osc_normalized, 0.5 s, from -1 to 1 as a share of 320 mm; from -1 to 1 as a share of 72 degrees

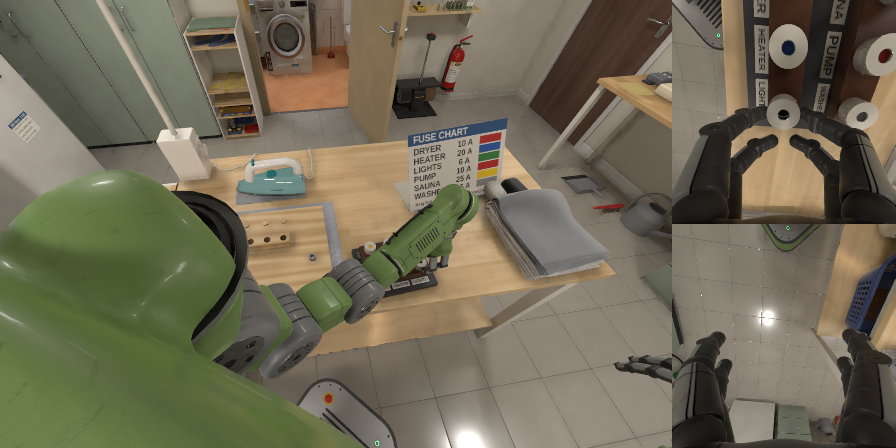R 468 -414 205, 0 1 -100, 58 81 1, 126, tips 18 -74 147, 18 74 147, -18 74 147, -18 -74 147. L 573 66 74, -1 0 -100, 60 80 0, 31, tips 18 22 146, 18 -24 147, -18 -14 144, -18 15 145. Base. Head 37 53. Camera 94 43 776, 48 37 -80, 60 -80 0

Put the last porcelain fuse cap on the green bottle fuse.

[0.000, 0.000, 0.000, 0.000, 0.000, 0.000, -1.00, 0.000, 0.000, 0.000, 0.000, 0.000, 0.000, 0.000, 0.000, 0.000, 0.000, 0.000, 0.000, -0.037, -0.021, -0.001, -0.001, -0.002, -0.594, 0.75, 0.000, 0.000, 0.000, 0.000, 0.000, 0.000, 0.000, 0.000, 0.000, 0.000, 0.000, 0.000, 0.000, 0.000, 0.000, 0.000, 0.000]
